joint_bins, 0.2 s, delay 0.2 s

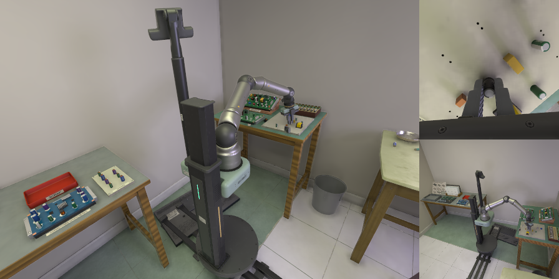R joints -21 59 -47 72 40 56 100, 716 -73 23, 15 -12 -98, 78 -59 20, 14. Torso joints 466. Base. Camera -602 -510 607, 63 61 -47, 66 -75 -8

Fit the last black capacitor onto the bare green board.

128 128 128 128 128 128 128 0 128 128 128 128
